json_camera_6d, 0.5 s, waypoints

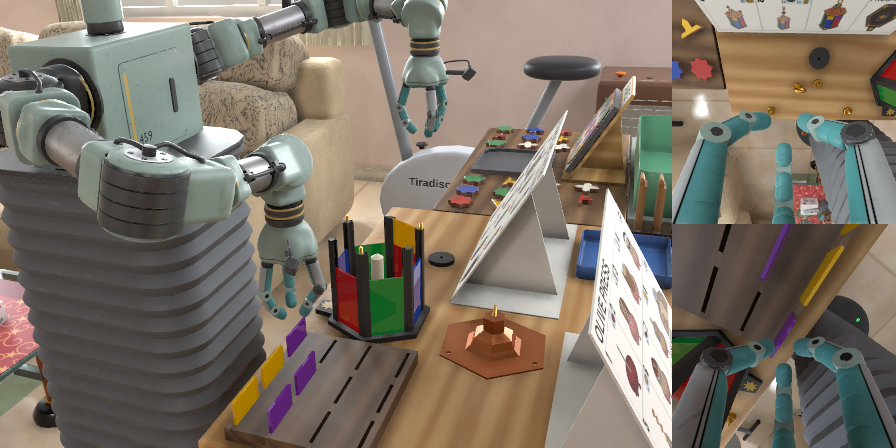R -70 131 1101, 5 92 39, -93 -11 36, 24, tips 0 -20 147, 17 10 147, -17 10 146. L 185 -201 1427, 5 92 40, 15 39 -91, 33, tips 0 25 146, 21 -12 147, -21 -12 147. Base. Camera 1412, -6 -92 -40
{"right": {"position": [-0.070, 0.131, 1.101], "rotation": [-0.372, 0.383, -0.846, -0.927, -0.107, 0.359], "gripper": 0.024, "thumb": [0.000, -0.020, 0.147], "index": [0.017, 0.010, 0.147], "middle": [-0.017, 0.010, 0.146]}, "left": {"position": [0.185, -0.201, 1.427], "rotation": [0.987, -0.109, 0.118, 0.152, 0.385, -0.910], "gripper": 0.033, "thumb": [0.000, 0.025, 0.146], "index": [0.021, -0.012, 0.147], "middle": [-0.021, -0.012, 0.147]}, "base": [0.000, 0.000, 0.000]}

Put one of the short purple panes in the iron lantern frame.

{"right": {"position": [-0.070, 0.152, 1.113], "rotation": [-0.377, 0.385, -0.843, -0.925, -0.108, 0.364], "gripper": 0.024, "thumb": [0.000, -0.021, 0.147], "index": [0.018, 0.010, 0.147], "middle": [-0.017, 0.010, 0.147]}, "left": {"position": [0.185, -0.201, 1.428], "rotation": [0.987, -0.109, 0.118, 0.152, 0.385, -0.910], "gripper": 0.034, "thumb": [0.000, 0.024, 0.146], "index": [0.021, -0.012, 0.147], "middle": [-0.022, -0.013, 0.147]}, "base": [0.000, 0.000, 0.000]}
